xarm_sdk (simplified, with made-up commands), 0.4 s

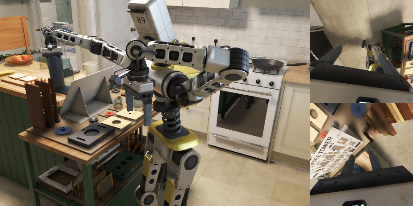R 388 -652 344, 0 4 -100, 100 -4 0, 42. L 328 325 425, 0 0 -100, 0 -100 0, 110. Base. Camera 694 1054 804, -47 -80 -38, -87 50 1
right.set_servo_cartesian([388.0, -652.4, 343.9, 180.0, -2.3, 87.9])
right.set_gripper_position(328)
left.set_servo_cartesian([328.3, 324.8, 425.2, 180.0, 0.0, 0.0])
left.set_gripper_position(850)
base.move(0.0, 0.0, 0.0)

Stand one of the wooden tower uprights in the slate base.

right.set_servo_cartesian([423.3, -615.5, 354.2, 180.3, -1.9, 95.0])
base.move(-0.1, 0.0, 0.0)
